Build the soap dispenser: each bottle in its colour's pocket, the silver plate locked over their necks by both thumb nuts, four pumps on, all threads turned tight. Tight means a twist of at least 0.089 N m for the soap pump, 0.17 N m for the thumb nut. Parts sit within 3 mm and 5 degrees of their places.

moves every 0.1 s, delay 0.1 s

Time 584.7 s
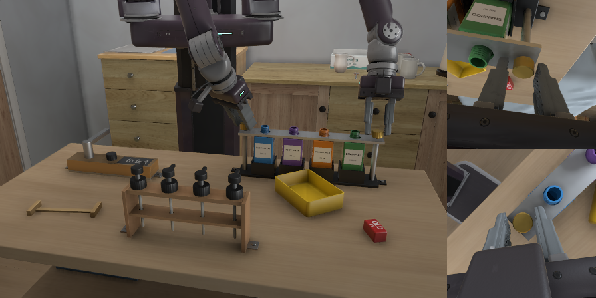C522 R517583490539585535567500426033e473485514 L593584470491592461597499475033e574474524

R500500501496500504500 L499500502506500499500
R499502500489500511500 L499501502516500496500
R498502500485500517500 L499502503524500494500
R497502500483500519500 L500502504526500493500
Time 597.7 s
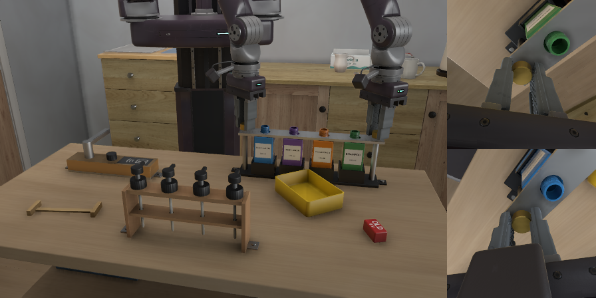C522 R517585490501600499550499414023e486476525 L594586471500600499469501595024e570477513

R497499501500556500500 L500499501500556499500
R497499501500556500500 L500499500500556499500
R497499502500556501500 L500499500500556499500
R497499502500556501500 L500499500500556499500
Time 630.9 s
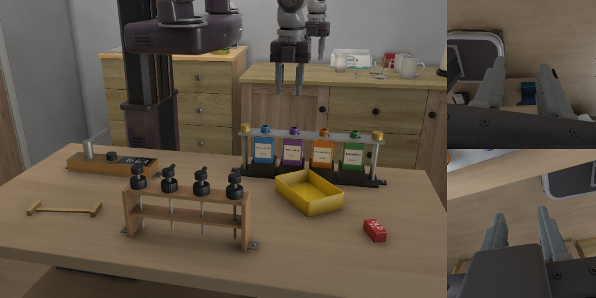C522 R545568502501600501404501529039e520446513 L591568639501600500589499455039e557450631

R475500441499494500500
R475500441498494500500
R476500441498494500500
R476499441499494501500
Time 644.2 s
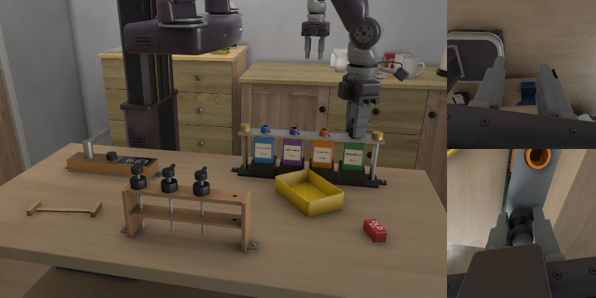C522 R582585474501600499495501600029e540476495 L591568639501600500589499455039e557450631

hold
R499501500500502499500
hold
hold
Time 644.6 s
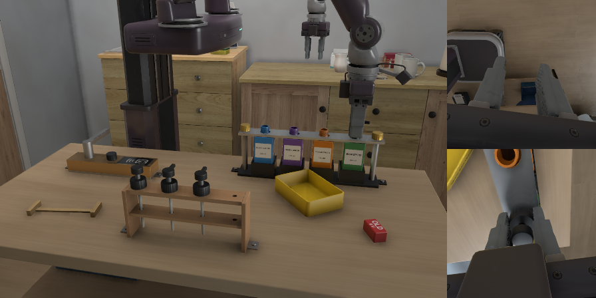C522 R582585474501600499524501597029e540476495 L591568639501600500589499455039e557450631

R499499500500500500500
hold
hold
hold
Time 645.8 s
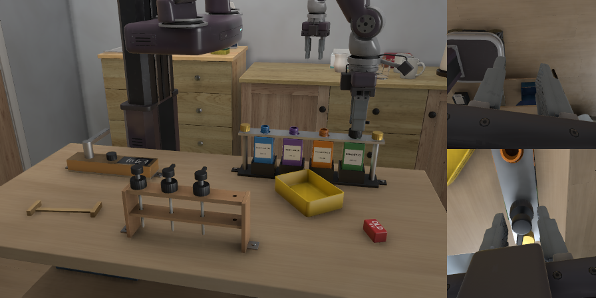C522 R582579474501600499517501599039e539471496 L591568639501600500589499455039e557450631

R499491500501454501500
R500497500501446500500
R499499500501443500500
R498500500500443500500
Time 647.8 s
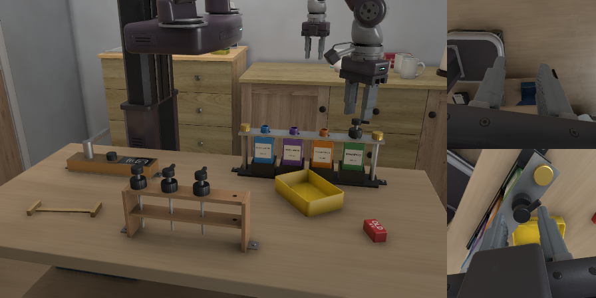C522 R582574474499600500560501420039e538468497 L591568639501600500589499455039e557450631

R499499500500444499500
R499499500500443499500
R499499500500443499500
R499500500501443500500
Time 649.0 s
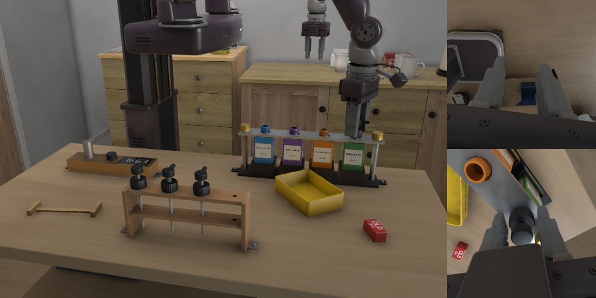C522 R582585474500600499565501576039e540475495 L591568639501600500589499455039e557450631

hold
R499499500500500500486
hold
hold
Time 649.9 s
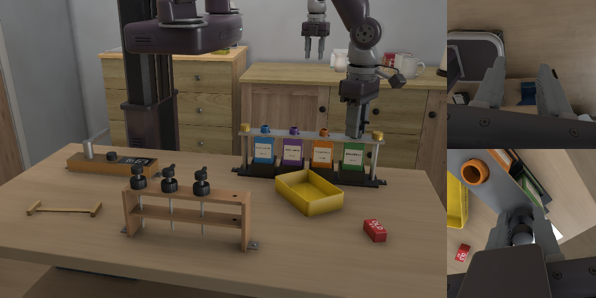C522 R582585474500600500573500568029e540476495 L591568639501600500589499455039e557450631

R499499500500556500500
R499499500500557500500
R499499500500556500500
R499499500500556500500
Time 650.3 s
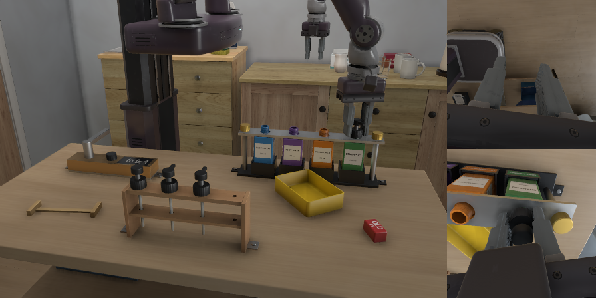C522 R582585474501600500600499496029e540476495 L591568639501600500589499455039e557450631

R499499500500556500500
R499499500500556500500
R499499500500557500500
R499499500500556500500
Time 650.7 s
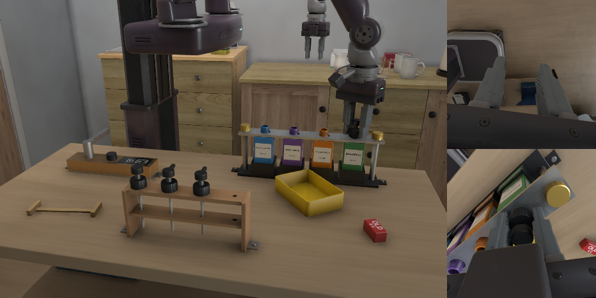C522 R582585474501600500565499424029e540476495 L591568639501600500589499455039e557450631

R499499500500556500500
R499499500500556500500
R499499500500557500500
R499499500500556500500
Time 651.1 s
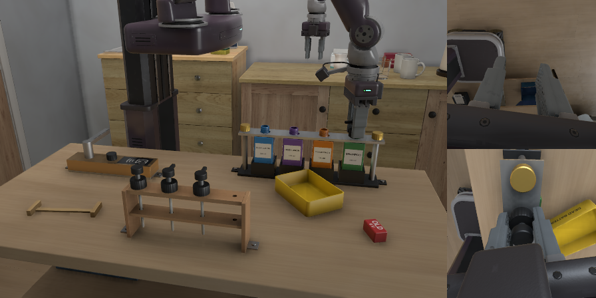C522 R582585474501600500488500401029e540476495 L591568639501600500589499455039e557450631

R499499500500557500500
R499499500500557500500
R499499500500556500500
R499499500500556500500
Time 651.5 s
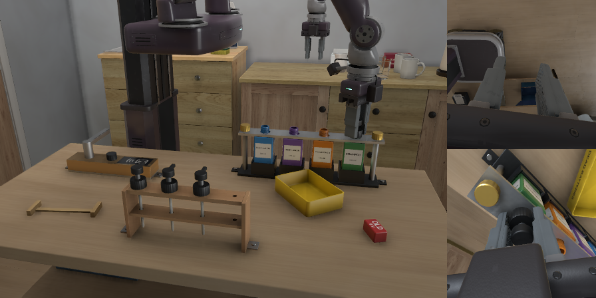C522 R582585474500600500418500442029e541476495 L591568639501600500589499455039e557450631

R499499500499557500500
R499499500499557500500
R499499500500556499500
R499500500500557499500
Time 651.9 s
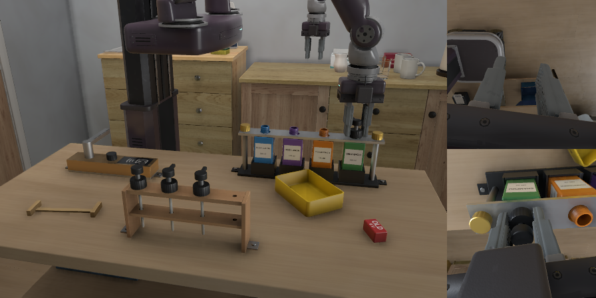C522 R582585474500600499402500521029e541476495 L591568639501600500589499455039e557450631

R499499500500556500500
R499499500500548500500
R499499500500538500500
R499499500499532500500
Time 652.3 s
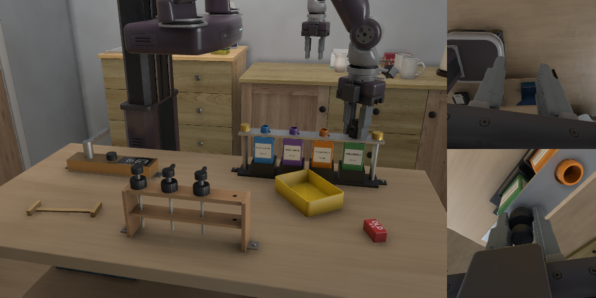C522 R582585474500600500445500584029e541476495 L591568639501600500589499455039e557450631

R499499500499531500500
R499499500500531499500
R499499500500530500500
R499499500500523500500
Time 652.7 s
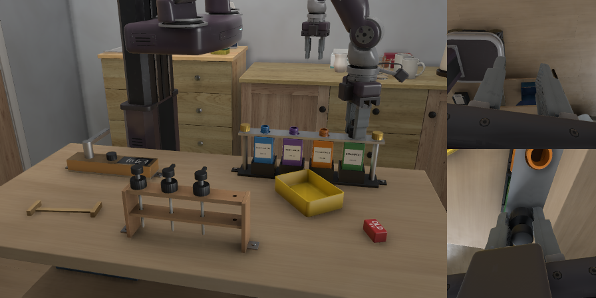C522 R582585474501600499489501599029e541476495 L591568639501600500589499455039e557450631

R499499500500494500500
hold
hold
hold
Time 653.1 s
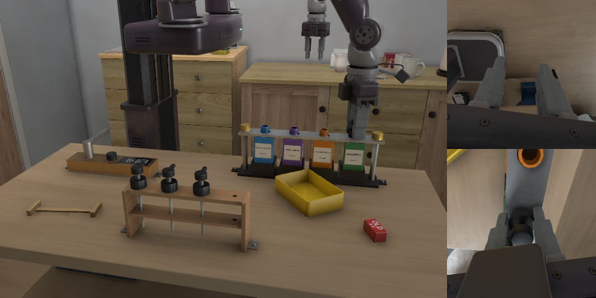C522 R582586474500600499493501600029e541476495 L591568639501600500589499455039e557450631

hold
R499499500500507500500
R499499500500514500500
R499499500500516500500
R499499500500515500500
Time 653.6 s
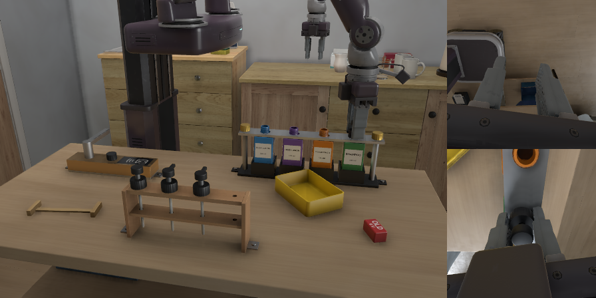C522 R582586474500600499503501600029e541476495 L591568639501600500589499455039e557450631

hold
R499499500500505499500
hold
hold
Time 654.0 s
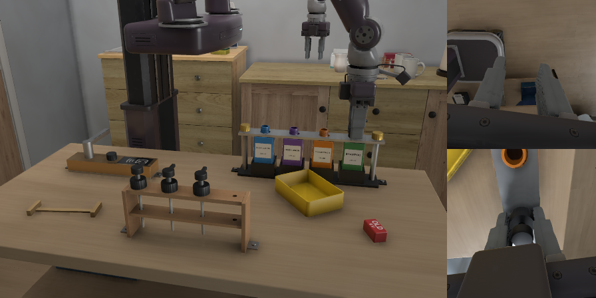C522 R582586474501600499515500599030e541476495 L591568639501600500589499455039e557450631

R499499500500502500510
hold
hold
hold
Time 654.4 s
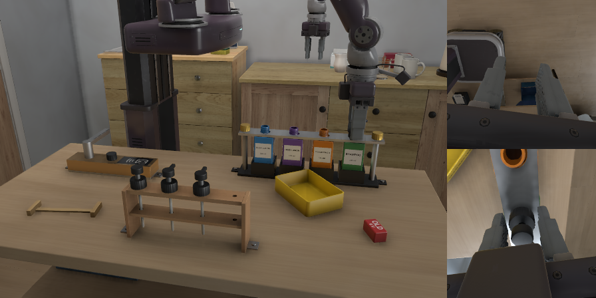C522 R582585474501600499516500599040e540476495 L591568639501600500589499455039e557450631

R499498500
R499491500
R498480500
R495464498500499500500
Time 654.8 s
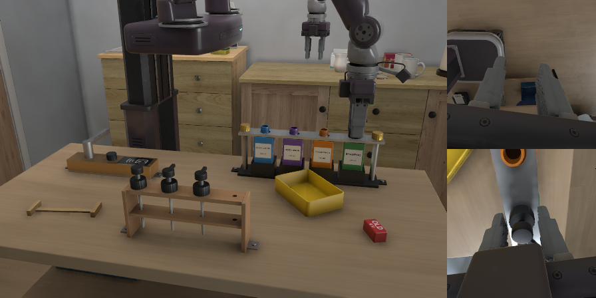C522 R582583474501600499517500599040e540475495 L591568639501600500589499455039e557450631

R490453494500496500500
R475454483500487500500
R460464473500478501500
R450478467501473501500
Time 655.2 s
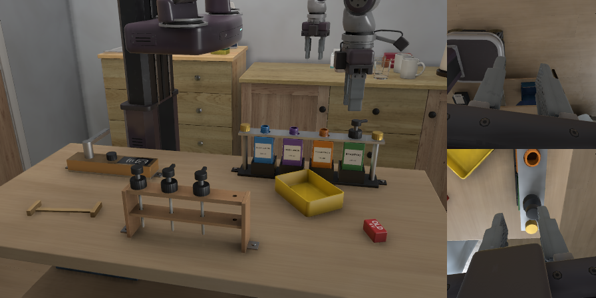C522 R575566469502600499504501600040e533461495 L591568639501600500589499455039e557450631

R446487464501470501500
R445493463500468501500
R445496463500468501500
R444498463500468501500
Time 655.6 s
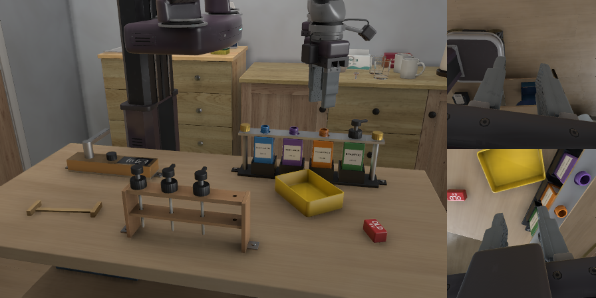C522 R553561454501600500461501592040e520453488 L591568639501600500589499455039e557450631

R444499463499468500500
R444500463499468500500
R444500463500469501500
R445501463500469501500
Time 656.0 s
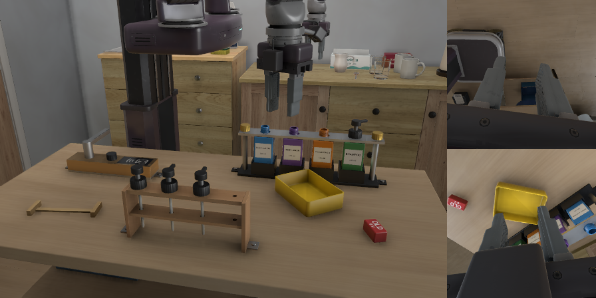C522 R530560438501600500424501565040e507451479 L591568639501600500589499455039e557450631

R445503463499468501500
R445506463499468501500
R446511465499469501500
R451520468499473501500
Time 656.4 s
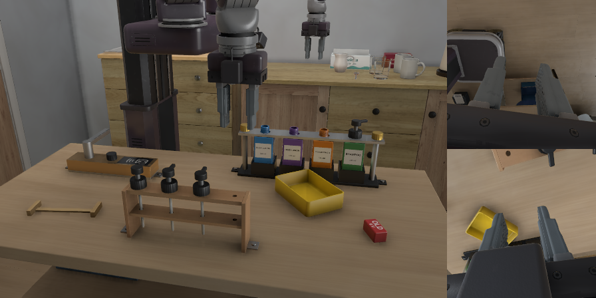C522 R507562423500600500403500525040e495455470 L591568639501600500589499455039e557450631

R458527473499478500500
R473526483499487500500
R487521492499495501500
R496512498
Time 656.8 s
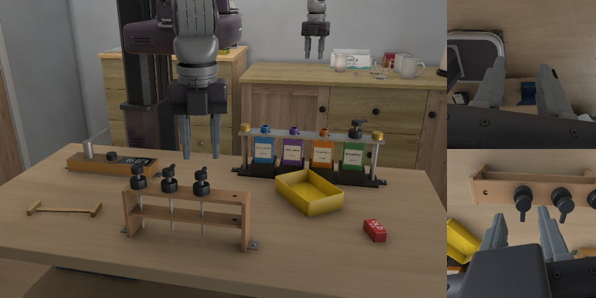C522 R493573413501600500400501500040e486465461 L590568639501600500589499455039e557450631

hold
hold
hold
hold
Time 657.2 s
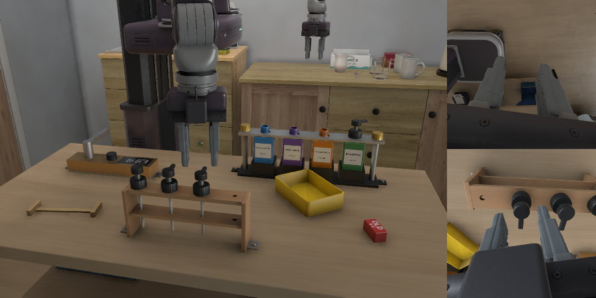C522 R493575413500600499400500499040e486467460 L591568639501600500589499455039e557450631

R499499501
hold
R499499502
hold
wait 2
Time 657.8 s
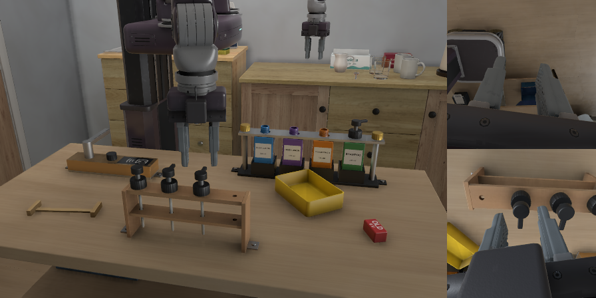C522 R493575413499600499400499499040e486467460 L591568639501600500589499455039e557450631

R499507501
R500516501
R500524501
R500528501
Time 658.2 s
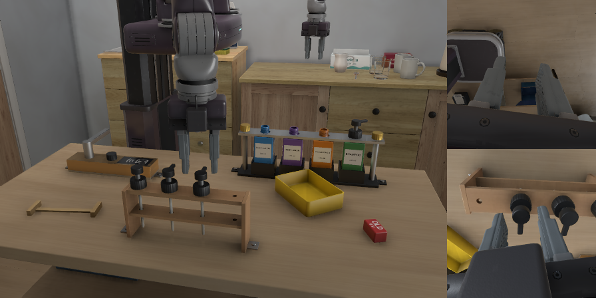C522 R493580413499600500400499499040e486470459 L591568639501600500589499455039e557450631

R499523501
R499514501
R499505501
hold
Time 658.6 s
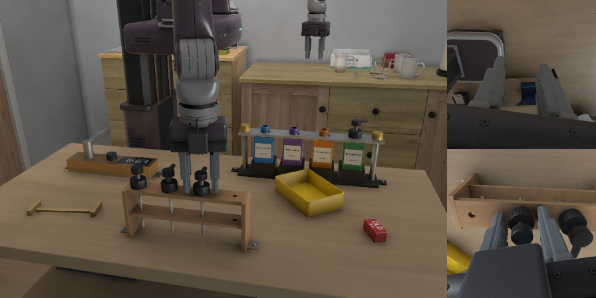C522 R493589413499600500400499499040e487477457 L591568639501600501589499455039e557450631

hold
hold
hold
R499499501499500499485
hold
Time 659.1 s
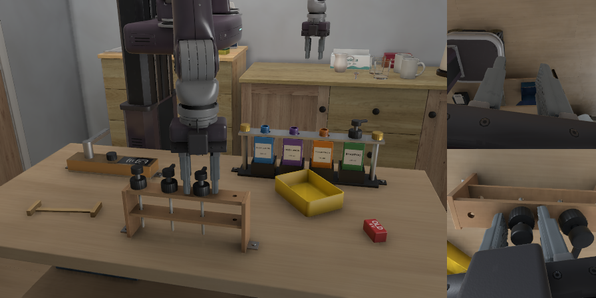C522 R493589413500600499400500499037e487477457 L591568639501600500589499455039e557450631

R499499501500500500500
hold
R500499501500500500495
hold
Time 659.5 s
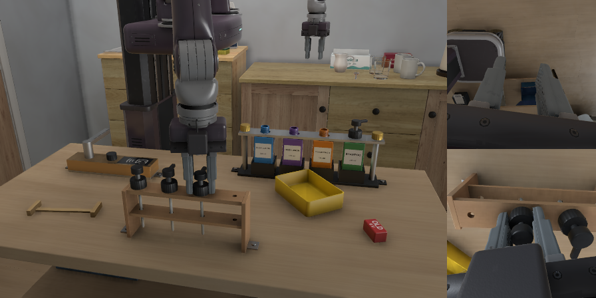C522 R493589413500600499400500499029e487477457 L591568639501600500589499455039e557450631

hold
hold
R499492500
R499482500500499500500
R499466501500496500500
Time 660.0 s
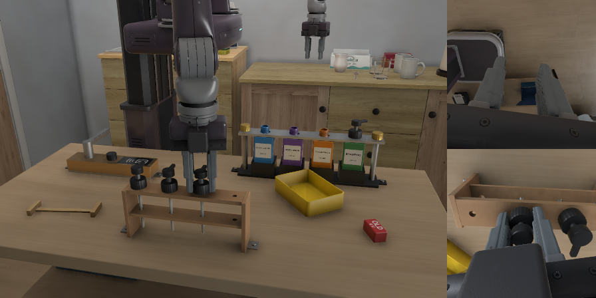C522 R493587413500600499400500499029e487476457 L591568639501600501589499455039e557450631

R499454502500489500500
R500447502500473500500
R503446504501457500500
R513455513501448500500
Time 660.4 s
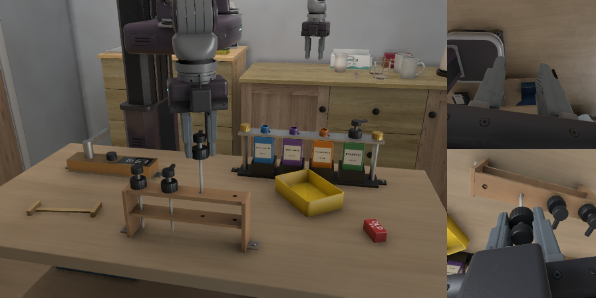C522 R493568413500600498404500472029e486464462 L591568639501600501589499455039e557450631

R524467522501445500500
R531478529501444500500
R534486533501444500500
R536491535501444500500
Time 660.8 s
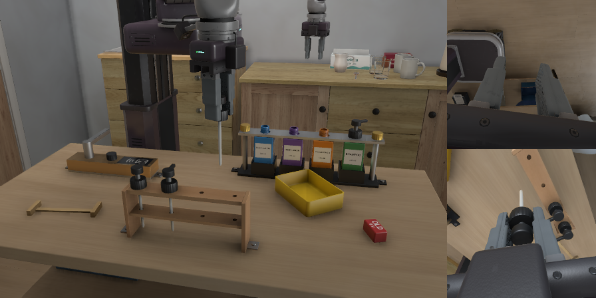C522 R503555422500600499453499411029e490452471 L591568639501600501589499455039e557450631

R536494535501445499500
R536496535501445499500
R536498535501444499500
R536499535501444500500
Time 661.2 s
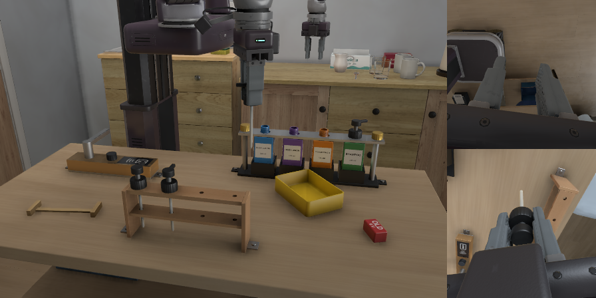C522 R519553437500600499531500405029e498446479 L591568639501600501589499455039e557450631

R537499535500444500500
R537500535500444499500
R536499535501444499500
R536500535501444499500
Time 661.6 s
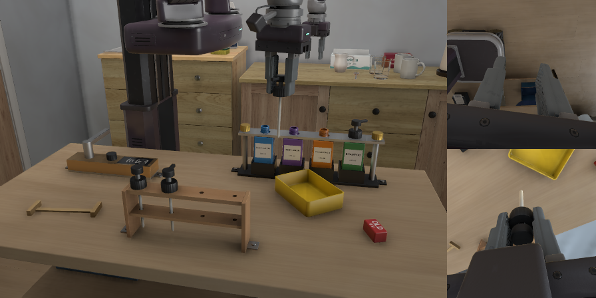C522 R534553451499600499590500457029e506444487 L591568639501600501589499455039e557450631

R537500534500444499500
R537500534500444499500
R537500535501446499500
R538501536501453499500
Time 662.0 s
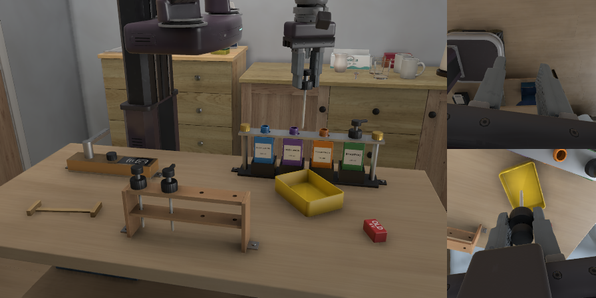C522 R550553466500600498593501536029e514444495 L591568639501600501589499455039e557450631

R536503534501463499500
R526506525501477499500
R515507515
R506505506501498499500
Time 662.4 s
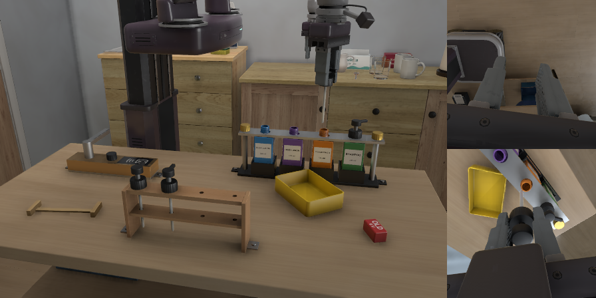C522 R563555478500600499568501573029e522446501 L591568639501600500589499455039e557450631

R501502502500499499500
hold
hold
R499507500500501500500
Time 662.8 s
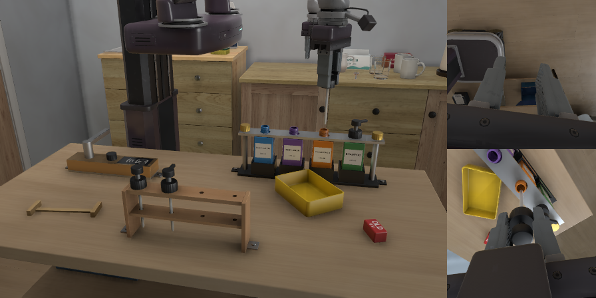C522 R564556479501600499568500574029e523447502 L591568639501600500589499455039e557450631

R499517499
R499529499
R499538499
R499541500
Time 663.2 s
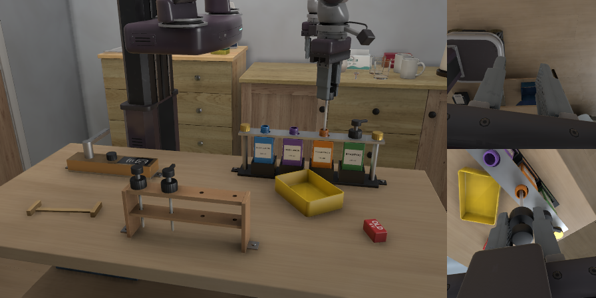C522 R564565478501600499568500573029e526452500 L591568639501600500589499455039e557450631

R499537500
R499526501
R498515501
R499505500
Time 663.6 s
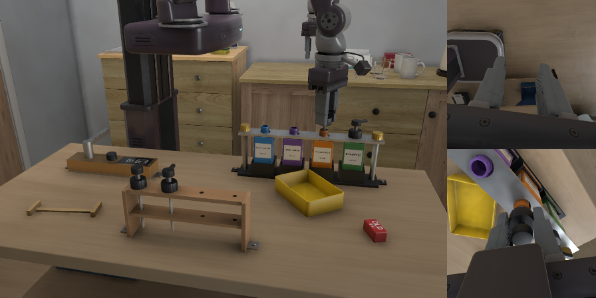C522 R564579478501600499568500573029e532462497 L591568639501600500589499455039e557450631

R499501500
hold
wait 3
R499499499
hold
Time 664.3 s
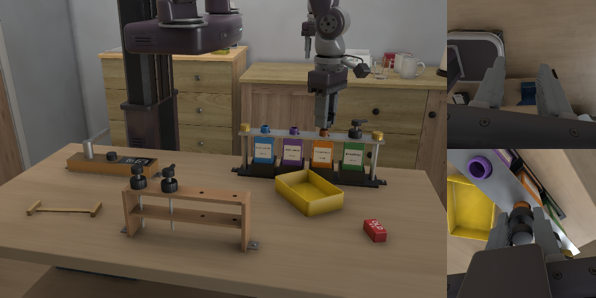C522 R564580478501600499568500573029e532463496 L591568639501600500589499455039e557450631

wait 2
R499500500
R499502500
R499504500
R499504500
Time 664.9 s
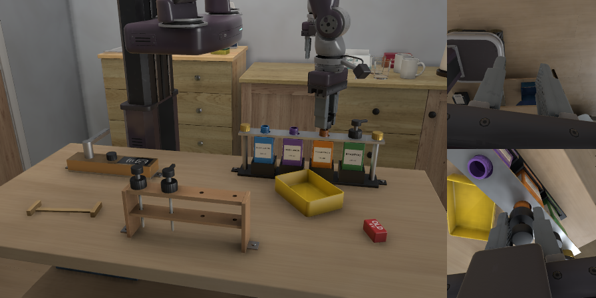C522 R564581478501600499568500573029e532464496 L591568639501600500589499455039e557450631

R499504500500501500500
R499504500
R498505501500500500500
R498507501
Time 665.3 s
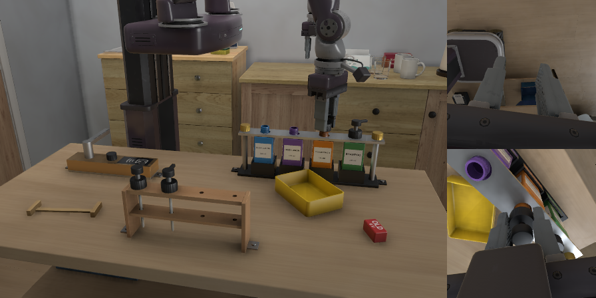C522 R564582478501600499569500573029e533465496 L591568639501600500589499455039e557450631

R499500500
hold
hold
hold
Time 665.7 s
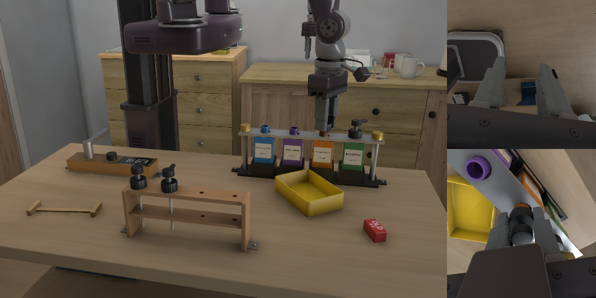C522 R565582478501600499569500573029e533465496 L591568639501600500589499455039e557450631

hold
hold
R498499501
R497498502
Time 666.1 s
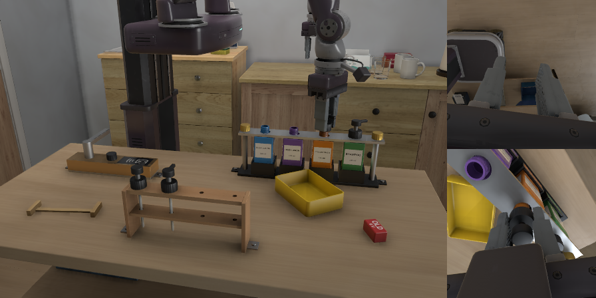C522 R565582478501600499569500573029e533465496 L591568639501600500589499455039e557450631

hold
hold
hold
R499500500
R499502500
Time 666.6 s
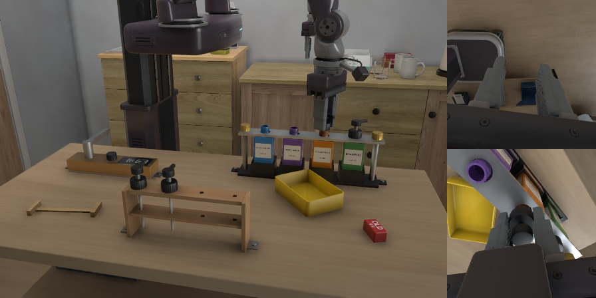C522 R564582479501600499569500573029e533465496 L591568639501600500589499455039e557450631

R499503500
R499504500
R499506500
R500500499
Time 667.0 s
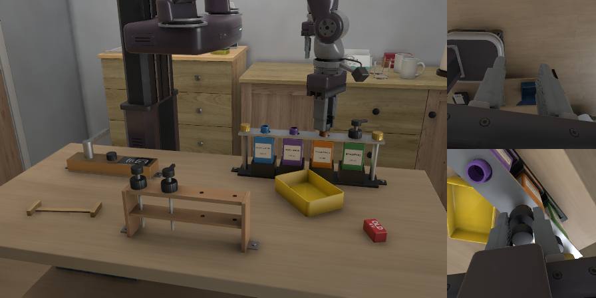C522 R564582479501600499569500573029e533465496 L590568639501600500589499455039e557450631

R499500500
hold
R498499500
hold
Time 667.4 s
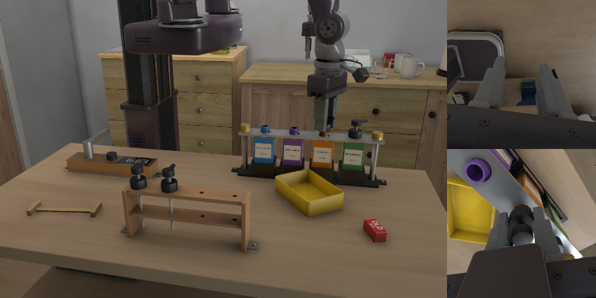C522 R564583479501600499569500573029e533465496 L591568639501600500589499455039e557450631

hold
hold
R500500500
R499502500
